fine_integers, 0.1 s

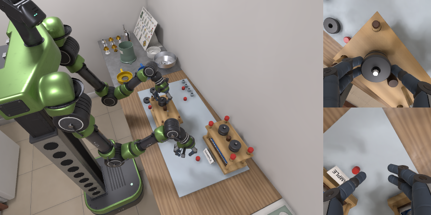R 500 -349 130, 0 0 -100, -85 53 0, 41, tips 0 -30 146, 12 29 147, -12 28 146. L 526 20 187, 0 1 -100, 61 -79 -1, 52, tips 0 35 145, 12 -34 146, -12 -35 147. Base. Camera 230 -763 1085, 22 61 -76, 92 -38 -4
49973,-34931,13032,-15156,27516,-1,4134,0,-3000,14572,1152,2855,14710,-1152,2832,14646,52583,1982,18706,-29628,-10062,-45,5245,0,3467,14480,1152,-3447,14649,-1151,-3530,14665,0,0,0

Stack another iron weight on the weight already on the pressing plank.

49979,-34960,13041,-15156,27517,-8,4173,0,-2993,14576,1151,2902,14723,-1152,2842,14640,52561,2095,20735,-29629,-10065,-44,6462,0,4267,14480,1151,-4247,14649,-1152,-4330,14665,-5,2,-3
